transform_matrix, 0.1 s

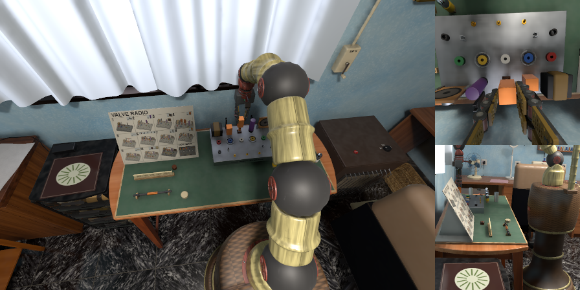R 725 -119 188, -1 1 -100, 11 99 1, 31. Base. Camera 51 172 959, 56 -13 -82, -23 -97 0
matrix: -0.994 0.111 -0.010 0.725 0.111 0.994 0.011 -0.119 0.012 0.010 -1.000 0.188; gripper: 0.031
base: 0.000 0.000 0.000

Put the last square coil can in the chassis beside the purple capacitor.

matrix: -0.994 0.112 -0.005 0.727 0.112 0.994 0.006 -0.122 0.005 0.006 -1.000 0.158; gripper: 0.022
